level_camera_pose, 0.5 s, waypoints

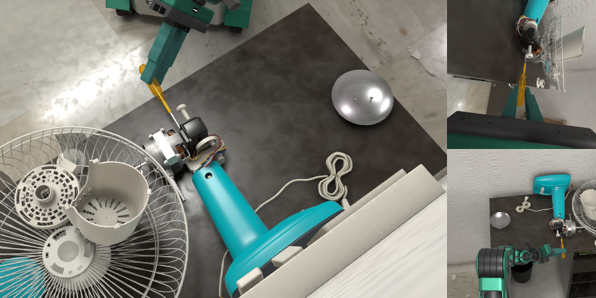R -143 868 469, -45 51 -73, -49 -83 -28, 17. Camera 901, 0 94 35, 100 0 0
R464717367455551427451417472017

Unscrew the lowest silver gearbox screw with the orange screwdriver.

R465718367443516419485401491000
